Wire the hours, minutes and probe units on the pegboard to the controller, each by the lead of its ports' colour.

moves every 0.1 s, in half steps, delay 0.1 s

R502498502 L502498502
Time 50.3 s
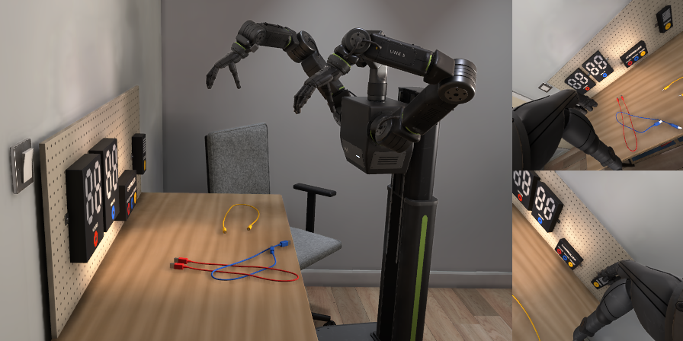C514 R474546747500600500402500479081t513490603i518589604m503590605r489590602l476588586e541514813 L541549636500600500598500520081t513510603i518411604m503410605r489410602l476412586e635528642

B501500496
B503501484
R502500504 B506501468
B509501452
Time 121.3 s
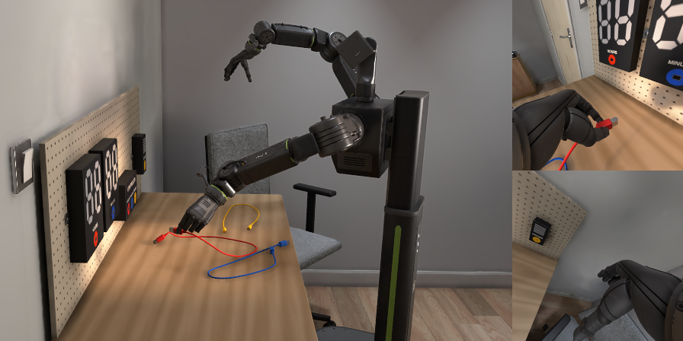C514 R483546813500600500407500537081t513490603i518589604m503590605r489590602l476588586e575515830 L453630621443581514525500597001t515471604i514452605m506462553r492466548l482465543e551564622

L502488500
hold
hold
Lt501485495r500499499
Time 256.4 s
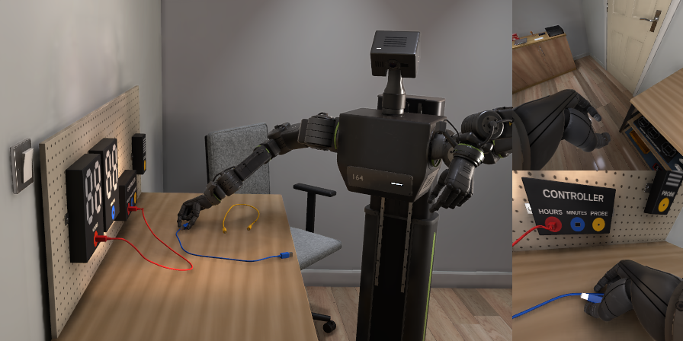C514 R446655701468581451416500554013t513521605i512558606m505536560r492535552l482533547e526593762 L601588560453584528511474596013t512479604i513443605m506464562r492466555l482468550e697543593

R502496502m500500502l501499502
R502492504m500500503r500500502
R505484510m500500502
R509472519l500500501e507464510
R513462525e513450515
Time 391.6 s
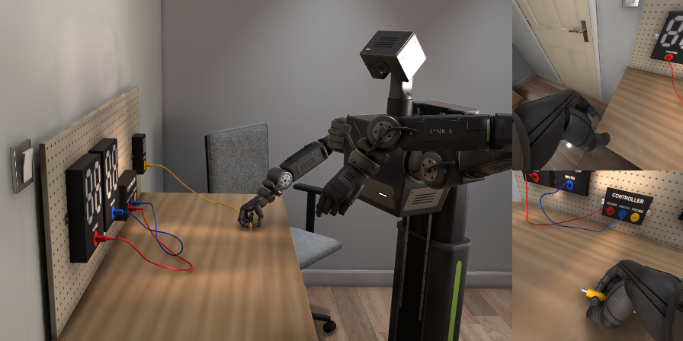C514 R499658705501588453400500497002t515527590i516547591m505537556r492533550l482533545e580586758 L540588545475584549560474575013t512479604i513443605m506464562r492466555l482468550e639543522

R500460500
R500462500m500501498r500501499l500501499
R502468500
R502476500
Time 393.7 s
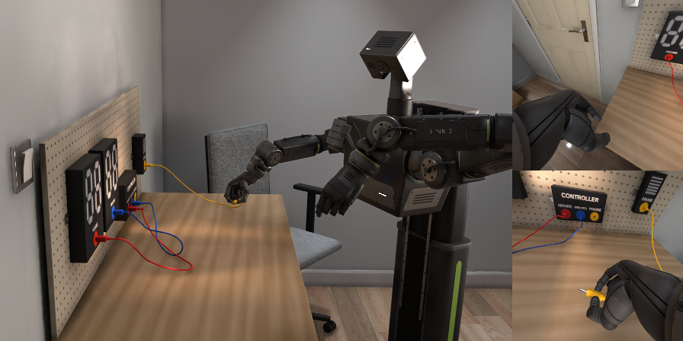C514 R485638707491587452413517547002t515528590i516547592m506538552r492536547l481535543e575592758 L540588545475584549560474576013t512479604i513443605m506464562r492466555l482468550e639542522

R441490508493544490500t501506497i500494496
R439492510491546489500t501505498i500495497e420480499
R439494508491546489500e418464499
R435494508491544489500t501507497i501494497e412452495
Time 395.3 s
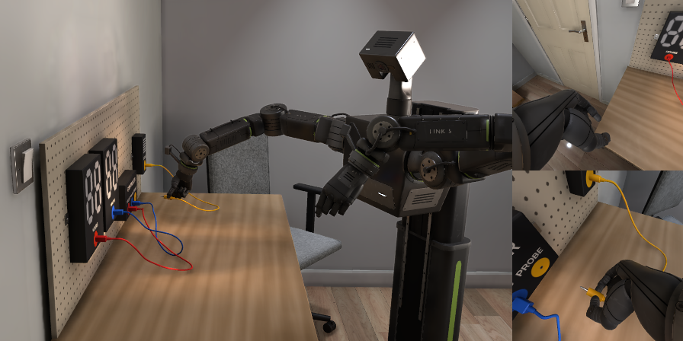C514 R429638712456578455497549587002t515528590i516546591m506538552r492536547l481535543e518573740 L540588545475584549560474576013t512479604i513443605m506464562r492466555l482468550e639543522

R444502501
R464500500
R478500501
R490498501t502512494i502490494
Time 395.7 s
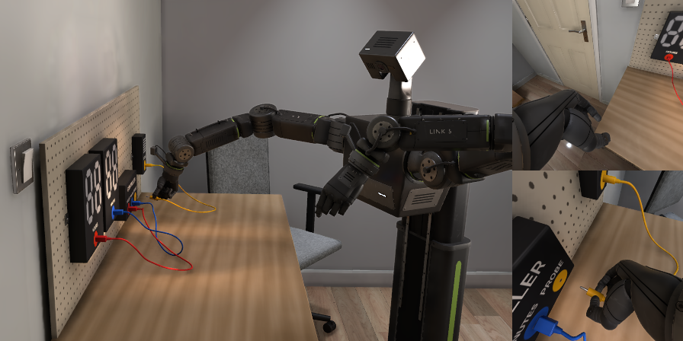C514 R419638712454577456500550587002t515528590i516546591m506538552r492536547l481535543e509572731 L540588545475584549560474576013t512479604i513443605m506464562r492466555l482468550e639543522

R496498502t501508497i501493497
Rt501507497i501495497
hold
Ri501494497
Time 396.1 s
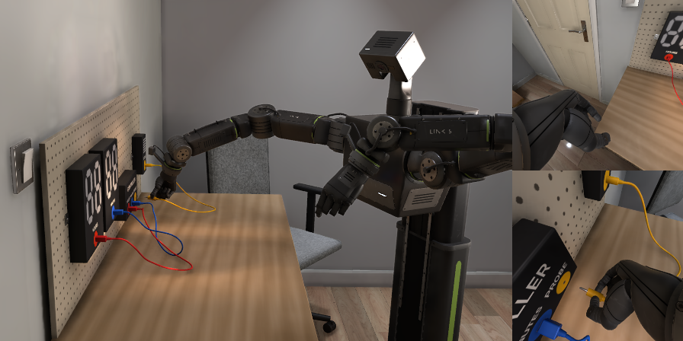C514 R417638712454577456500550587002t515528590i515547592m506538552r492536547l481535543e508573730 L540588545475584549560474576013t512479604i513443605m506464562r492466555l482468550e639543522

hold
hold
hold
hold
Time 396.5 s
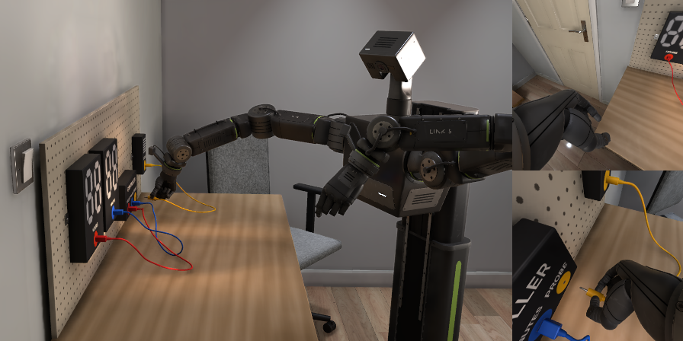C514 R417638712454577456500550587002t515528590i515547592m506538552r492536547l481535543e508573730 L540588545475584549560474575013t512479604i513443605m506464562r492466555l482468550e639543522

R504498500
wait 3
R494498500500498496500
R484498501500496492500
R476498499501496490500e471498456
R476498499501496490500
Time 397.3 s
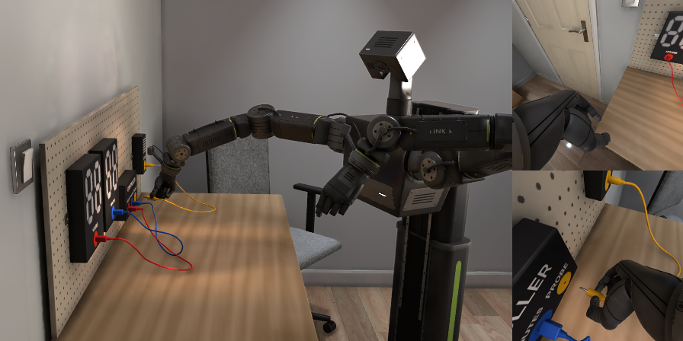C514 R416639712456578456500549587002t515528590i515547592m506538552r492536547l481535543e507573728 L540588545475584549560474576013t512479604i513443605m506464562r492466555l482468550e639543522

R482498499500496492500
R488498499
R494498500500498496500
R496498500
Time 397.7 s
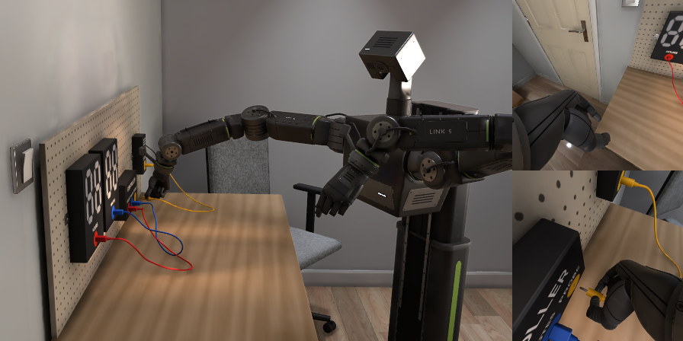C514 R413639712462580455501549587002t515528590i515547592m506538552r492536547l481535543e503573722 L540588545475584549560474576013t512479604i513443605m506464562r492466555l482468550e639543522

hold
hold
hold
hold
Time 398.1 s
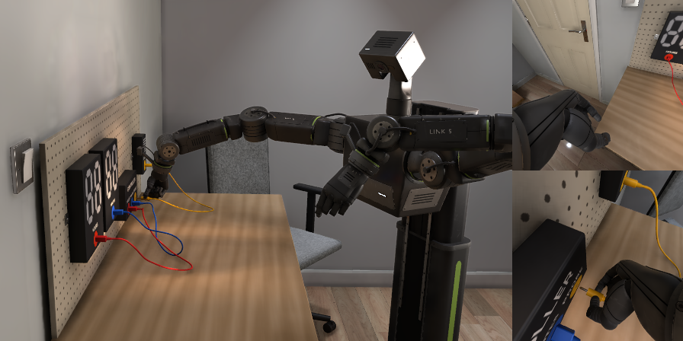C514 R412639712463581455501549587002t515528590i515547592m506538552r492536547l481535543e502573720 L540588545475584549560474576013t512479604i513443605m506464562r492466555l482468550e639543522

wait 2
R500498500
hold
R498498500500498500500
R498498500
R498498500
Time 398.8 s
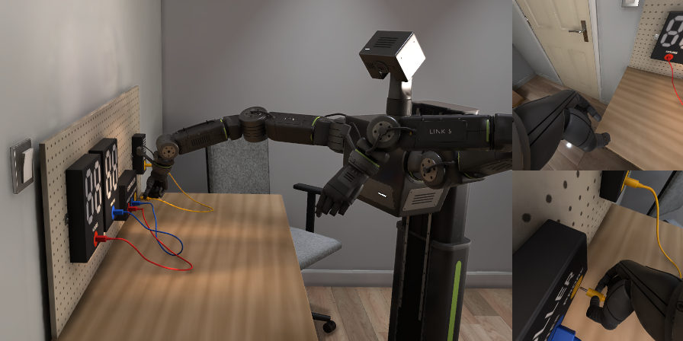C514 R411639712463581455500549587002t515528590i515547592m506538552r492536547l481535543e502574720 L540588545475584549560474576013t512479604i513443605m506464562r492466555l482468550e639543522

R498498500
R498496500
R496496500t501506498i502493496
R496498500
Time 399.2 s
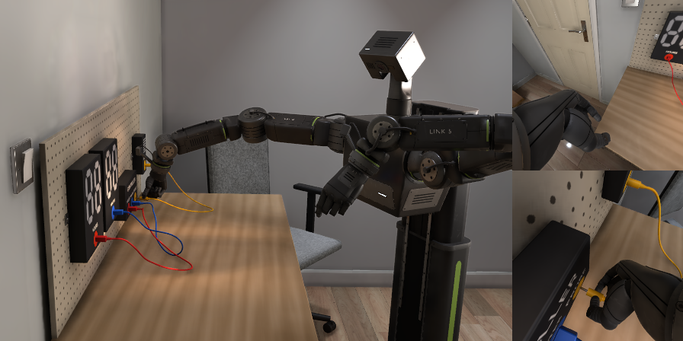C514 R411639712463581454500549587002t515528590i515547592m506538552r492536547l481535543e501574718 L540588545475584549560474576013t512479604i513443605m506464562r492466555l482468550e639543522

hold
R500498500
hold
hold
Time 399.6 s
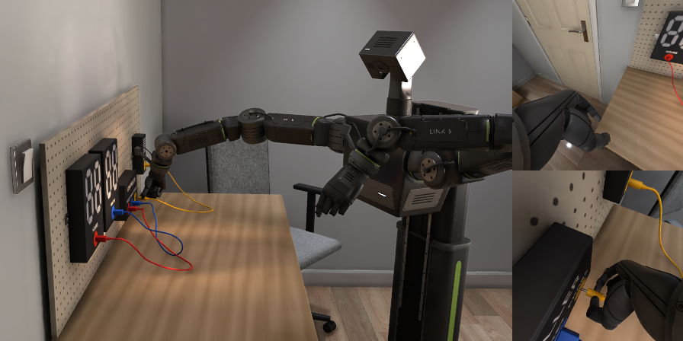C514 R410639712463581454500549587002t515528591i517547592m506538552r492536547l481535543e500575717 L540588545475584549560474575013t512479604i513443605m506464562r492466555l482468550e639543522

hold
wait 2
R498498498
R496498498
R494498498t501507497i500492496
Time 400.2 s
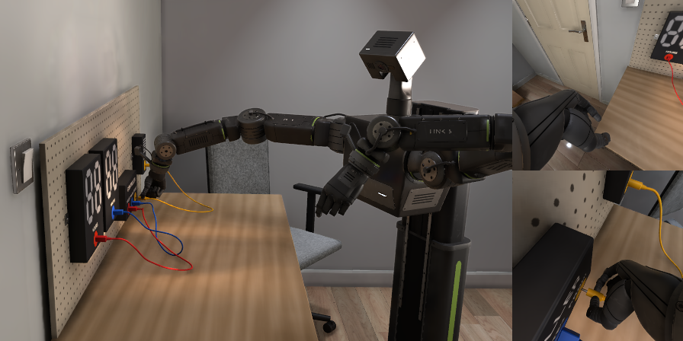C514 R410639712463581454500549587002t515528591i517547592m506538552r492536547l481535543e500575717 L540588545475584549560474575013t512479604i513443605m506464562r492466555l482468550e639543522

R492498498t502508496i500491495
R492498498t502510495i500490494
R492498498t502511495i501489494
R494498500t502512494i501488492
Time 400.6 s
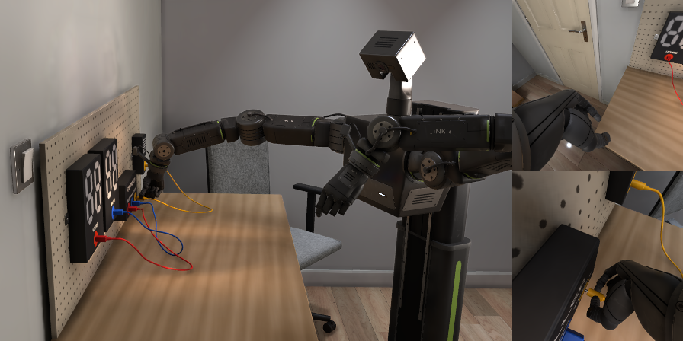C514 R408639712463581454500549587002t514528590i517546592m506538552r492536547l481535543e499575715 L540588545475584549560474575013t512479604i513443605m506464562r492466555l482468550e639543522

R494496498t503513494i499486490
hold
Rt505513494i502487491
Ri503487492
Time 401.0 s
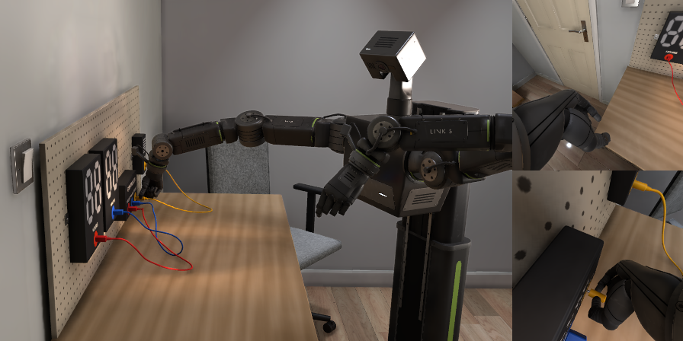C514 R408639711463581454500549587001t513529590i515546592m506538552r492536547l481535543e498576713 L540588545475584549560474575013t512479604i513443605m506464562r492466555l482468550e639543522

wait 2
R498500500t505516492i503485490
R496500500i504484489
R494500500t506517491
R492500500
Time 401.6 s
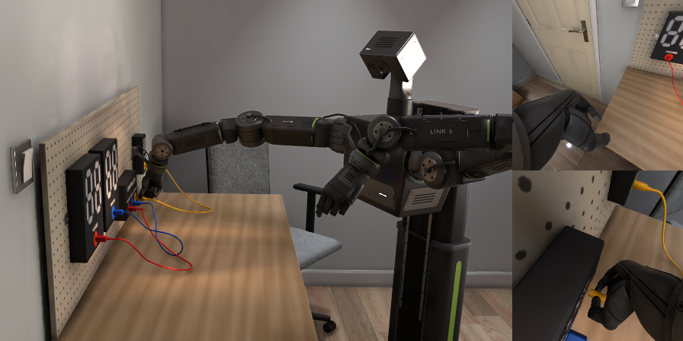C514 R407639712463581454500549587001t513529590i516546592m506538552r492536547l481535543e498576712 L540588545475584549560474575013t512479604i513443605m506464562r492466555l482468550e639543522

R490500499
R492500500
R492500500
hold
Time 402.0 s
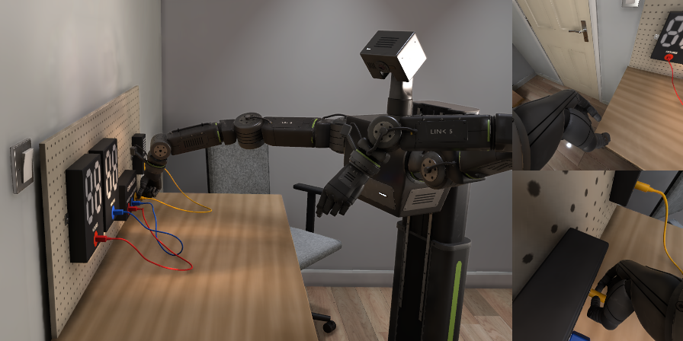C514 R406639711463581454500549587001t514528590i516546592m506538552r492536547l481535543e497578710 L540588545475584549560474575013t512479604i513443605m506464562r492466555l482468550e639543522

hold
hold
hold
hold
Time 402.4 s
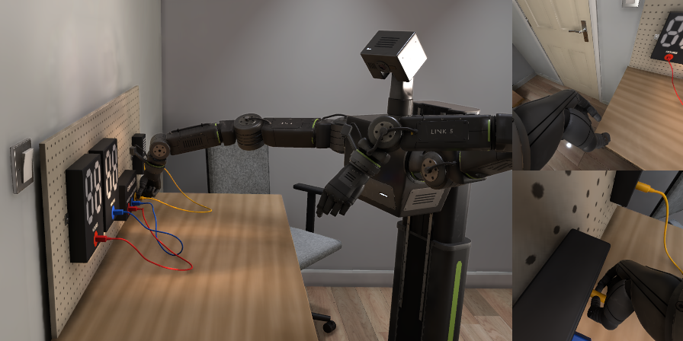C514 R406639711463581454500549587001t514528590i516546592m506538552r492536547l481535543e497578709 L540588545475584549560474575013t512479604i513443605m506464562r492466555l482468550e639542522

hold
R498500500t503509496i502491495
R500500500t500500499i500499500
Rt500499500i500501500
R502500500t500498500i499501500
R510498499t500498500i499502499
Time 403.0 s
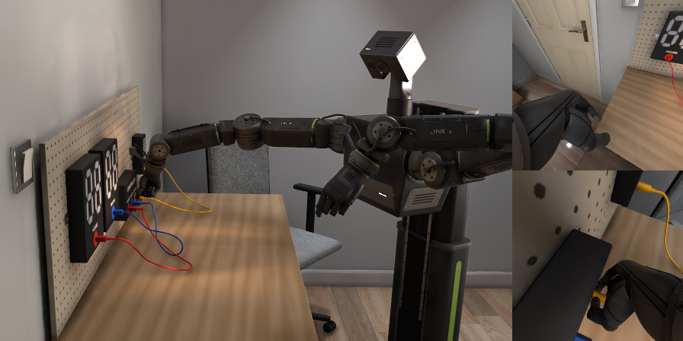C514 R405639711463581454500549587004t513527590i516548592m506538552r492536547l481535543e497578709 L540588545475584549560474576013t512479604i513443605m506464562r492466555l482468550e639542522

R518496501t500497500i499502499
R526494502t500494501i499508499m500499504r500499503l500498502
R530494502t501497500i499508499m500498506l500499502
R528494500t501500500i499505500m500498506r500498506l501498505
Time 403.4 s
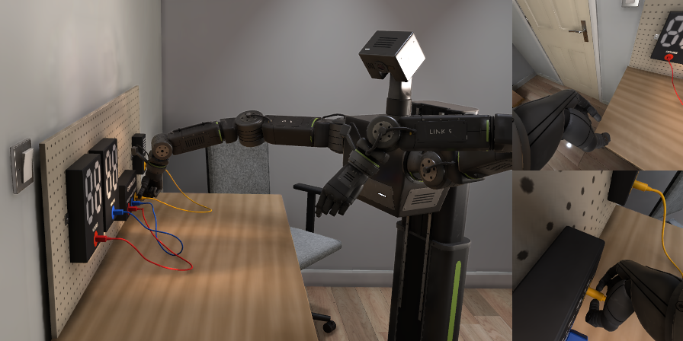C514 R408638711463581454500549587010t513522590i515553591m506537554r492535548l481534544e498576713 L540588545475584549560474576013t512479604i513443605m506464562r492466555l482468550e639543522

R522496497m500500506r500499504l501499503
R516496499
R512498501i500499500r500500502l500500501
Rl500500501
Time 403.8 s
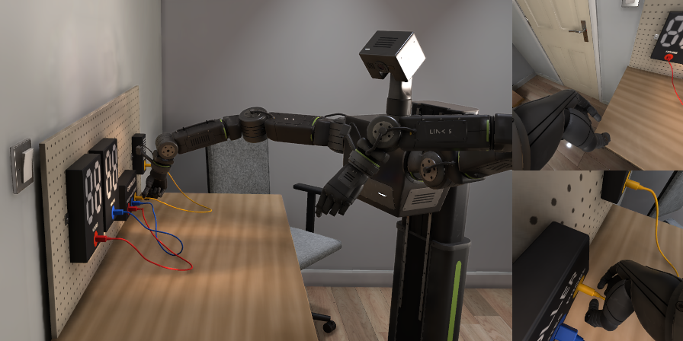C514 R411638711463581455500549587011t514523590i514556591m506537561r492534552l482533547e501574719 L540588545475584549560474575013t512479604i513443605m506464562r492466555l482468550e639543522

R504498500m500500501r500500502
Rl500500501
Rr500500502l500500501
Rl500500501
Rl500500501
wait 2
Rt500505500i500495500
hold
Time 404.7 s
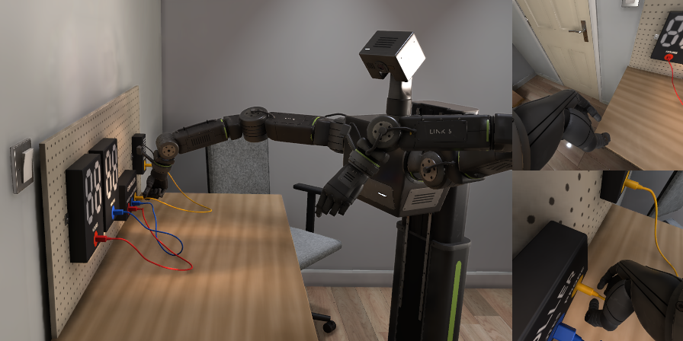C514 R412638711463581454500549587010t514523590i514555591m506537562r492534556l482533550e502574720 L540588545475584549560474575013t512479604i513443605m506464562r492466555l482468550e639543522

R502498498
Ri500495500
Ri500495500
Rt500501500
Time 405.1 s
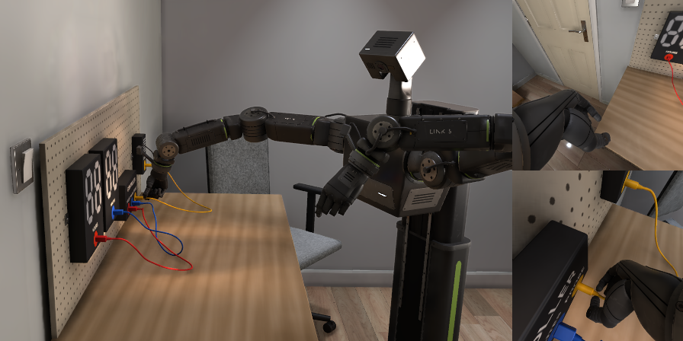C514 R412638711463581454500549587003t514528590i515550592m506537562r492534556l482533550e502574720 L540588545475584549560474575013t512479604i513443605m506464562r492466555l482468550e639543522

R504498500t500502500i501495500
Rt500503500i500501500
Rt500504500i500501500
Rt500504500
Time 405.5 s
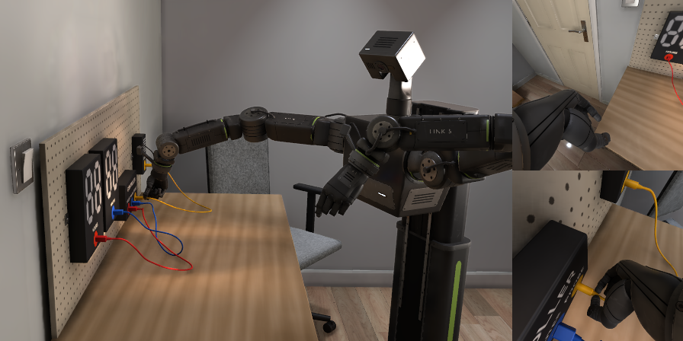C514 R412638711463581454500549587000t514530590i516546592m506537562r492534556l482533550e502574720 L540588545475584549560474575013t512479604i513443605m506464562r492466555l482468550e639543522

Rt500502500
Rt501505497i501493496m500500499r500500499
Rt502511493i503487492m500500497r500500497l501500498
Rt503515490i504483489
Rm500500497
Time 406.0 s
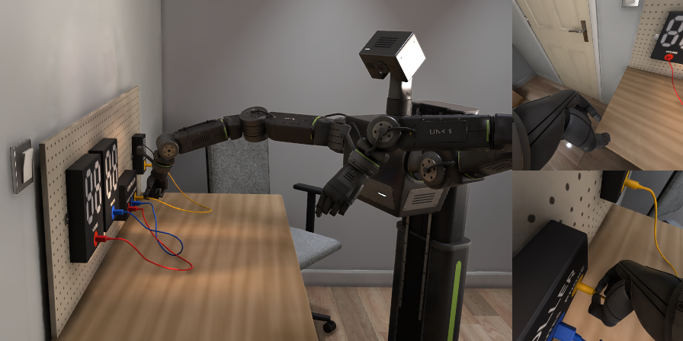C514 R412638711463581454500549587000t515533590i516547591m506537561r492534555l482533549e502574720 L540588545475584549560474576013t512479604i513443605m506464562r492466555l482468550e639543522

R502498500m500500497r500500498l501500498
Rt502511493i503488493r500500498
Rt501507496i502492496m500500497r500500498l500500498
Rr500500498l500500498
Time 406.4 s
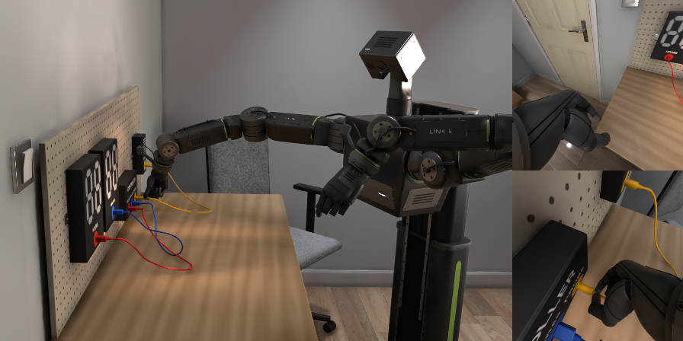C514 R412638711463581454500549587000t515533590i516546592m506537557r492534552l483533547e502574720 L540588545475584549560474575013t512479604i513443605m506464562r492466555l482468550e639543522

Rm500500498r500500498
Rt501509495i500490494m500500498r499500498l500500498
Rt501511494i500488492m500500498r499500498l500501498
R498498498t501512493i500487491r500501498
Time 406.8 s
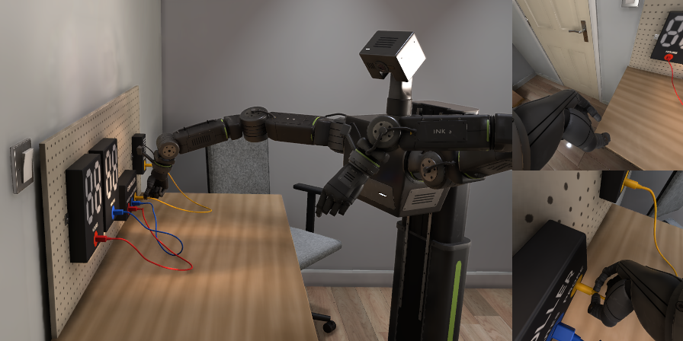C514 R412638711463581454500549587000t515532590i518546593m506537555r492534550l482533545e502574720 L540588545475584549560474575013t512479604i513443605m506464562r492466555l482468550e639543522

R496498500t501508496i500491495m500501498
R494498500r500501499l500501499
R492498500t502509495i502490494r500501499
R492500500t503511494i503489493
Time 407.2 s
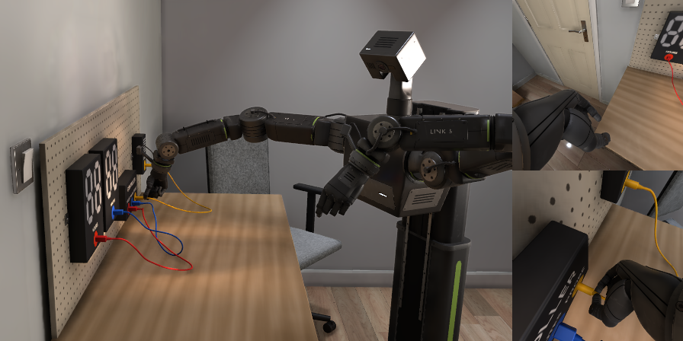C514 R411638711463581454500549587000t513533590i515546592m506538553r492534548l482534543e501574719 L540588545475584549560474575013t512479604i513443605m506464562r492466555l482468550e639543522

R490500499t503513493i503487492r500501499
R490500499t504514492i503486490r499501500
R488500499t505516491i504484489
Rt505516490i504484488
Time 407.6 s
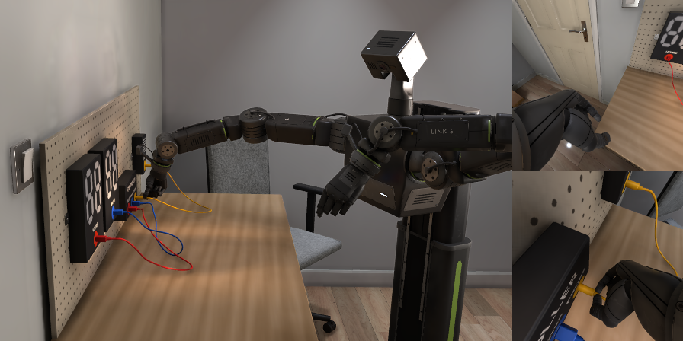C514 R411638711463581455500549587000t512533590i515546592m506538552r492535547l482535543e501575718 L540588545475584549560474575013t512479604i513443605m506464562r492466555l482468550e639542522

R488500499498500500500
hold
hold
hold
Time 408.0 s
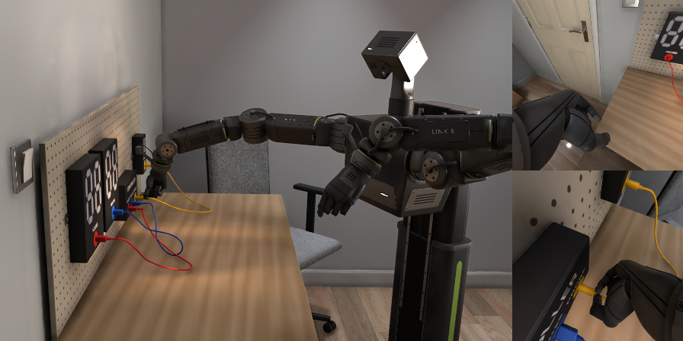C514 R411638711463581454501549587000t512533590i515546592m506538552r491536547l482535543e500575717 L541588545475584549560474575013t512479604i513443605m506464562r492466555l482468550e639542522

hold
R494500498t504514492i503486490m500500501l500500501
R500500498t503504497i501495495m500499504r500500502
R504500498t502493501i499507499m500497507r500498507l501499504
R508500498t502488501i499511500m500499506r500499505l501498506
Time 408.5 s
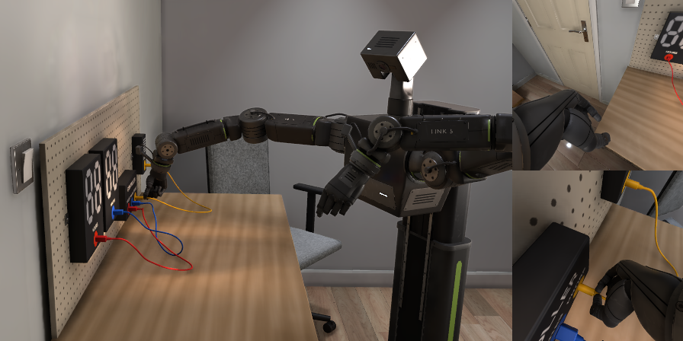C514 R411638711463581454501550587000t512533590i515547592m506537554r491536548l482535543e501575718 L540588545475584549560474575013t512479604i513443605m506464562r492466555l482468550e639542522

Rt501486502i498512501
Rt500492500m499501504r500500502
Ri500502500
Rr500500502l500500501
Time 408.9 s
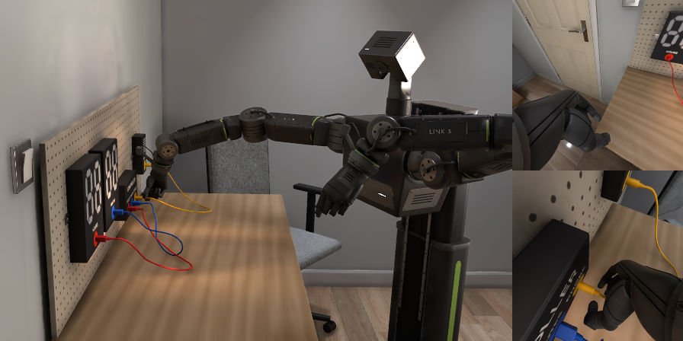C514 R412638711463581454500550587015t514520591i514559592m505536561r491534554l482533549e501574720 L540588545475584549560474576013t512479604i513443605m506464562r492466555l482468550e639543522

R504498500t500501500m500500501l500500501
Rr500500501
hold
hold
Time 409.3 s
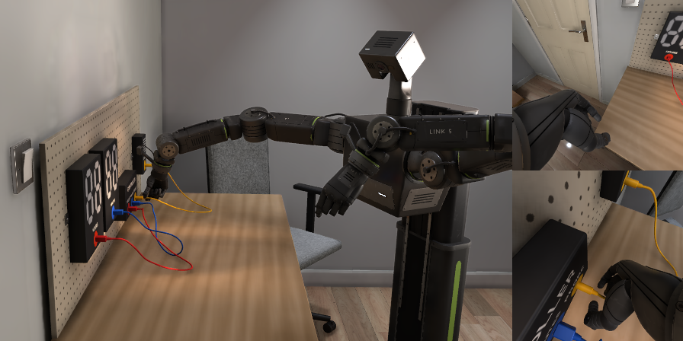C514 R412638711463581454501550587014t514521591i514558592m505536562r491534555l482533550e502574720 L540588545475584549560474576013t512479604i513443605m506464562r492466555l482468550e639543522

hold
R502498500
hold
R504498500
R506496500
R506494502
R508490504
R507484508
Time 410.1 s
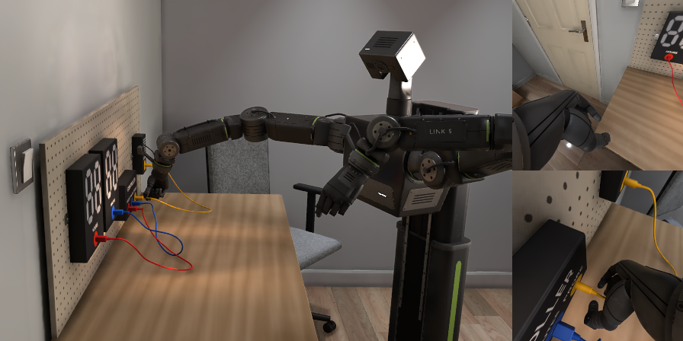C514 R412638711463581454501550587014t514521591i514558592m505536562r491534555l482533550e502574721 L540588545475584549560474575013t512479604i513443605m506464562r492466555l482468550e639543522

R509478511e509486511
R515472515e509482517
R533464520
R555458523
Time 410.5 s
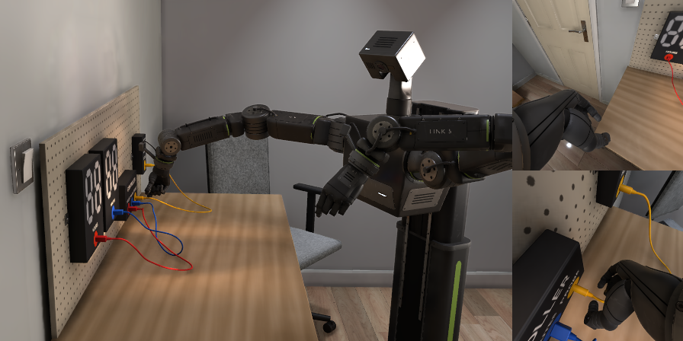C514 R414635713463581454500550587014t514521591i514558592m505536562r491534555l482533550e504572723 L540588545475584549560474575013t512479604i513443605m506464562r492466555l482468550e639543522

R571458526
R577462527
R565472522
R549480515
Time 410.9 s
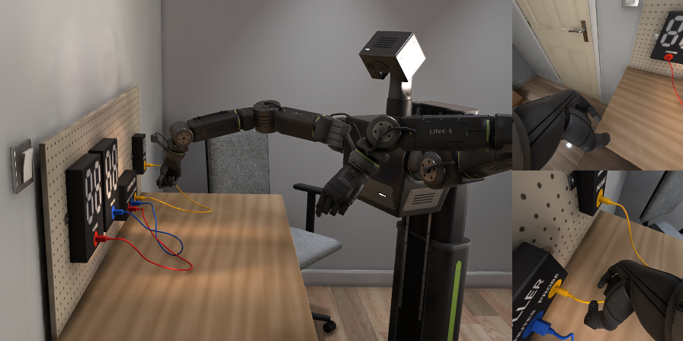C514 R424628717463581454501550587014t514521591i514558592m505536562r491534555l482533550e513569735 L540588545475584549560474575013t512479604i513443605m506464562r492466555l482468550e639543522

R531488510
R520492505
hold
hold
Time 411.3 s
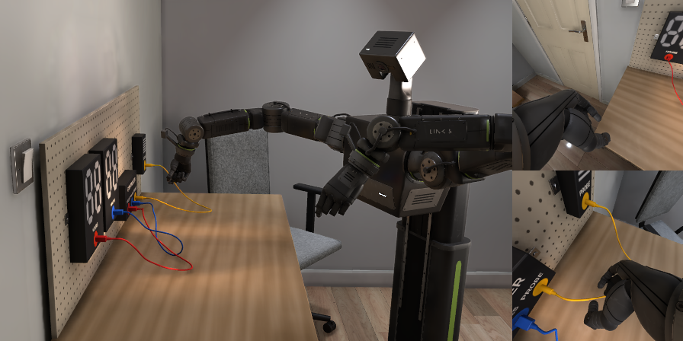C514 R430626720463581454500550587014t514521591i514558592m505536562r491534555l482533550e519571741 L540588545475584549560474575013t512479604i513443605m506464562r492466555l482468550e639543522

hold
hold
hold
hold
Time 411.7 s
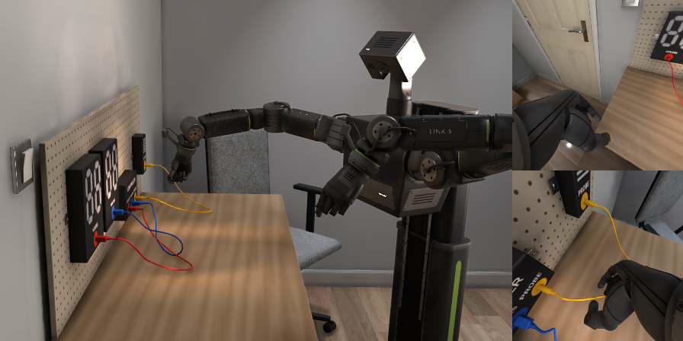C514 R431625720463581454500550587014t514521591i514558592m505536562r491534555l482533550e519571741 L540588545475584549560474575013t512479604i513443605m506464562r492466555l482468550e639543522

hold
hold
hold
hold
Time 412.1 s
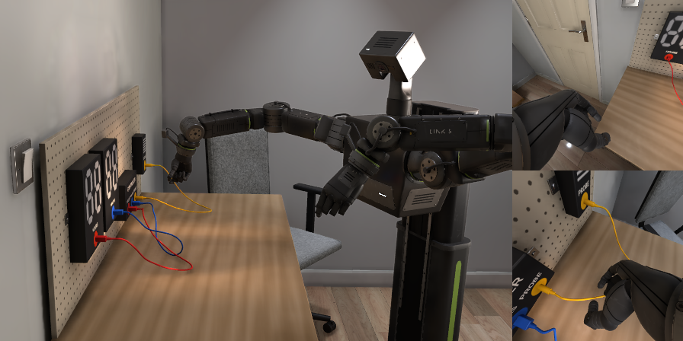C514 R431625720463581454500550587014t514521591i514558592m505536562r491534555l482533550e519571741 L540588545475584549560474575013t512479604i513443605m506464562r492466555l482468550e639543522

hold
hold
hold
hold
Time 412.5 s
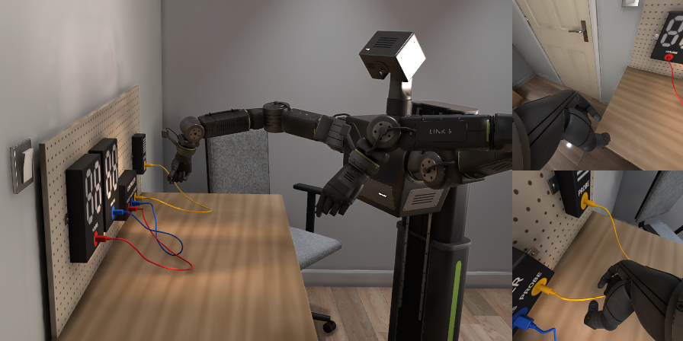C514 R431625720463581454500550587014t514521591i514558592m505536562r491534555l482533550e519571741 L540588545475584549560474575013t512479604i513443605m506464562r492466555l482468550e639543522

hold
hold
hold
hold
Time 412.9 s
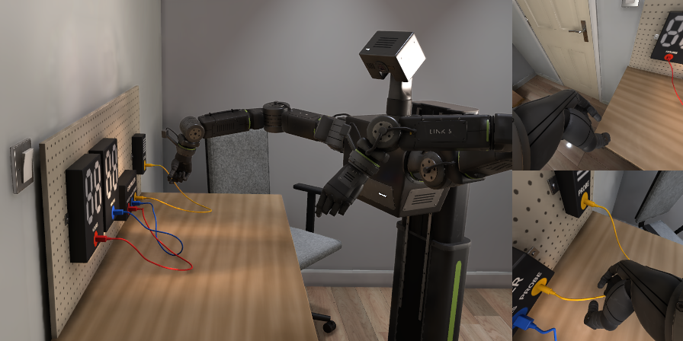C514 R431625720463581454500550587014t514521591i514558592m505536562r491534555l482533550e519571741 L540588545475584549560474575013t512479604i513443605m506464562r492466555l482468550e639543522

done
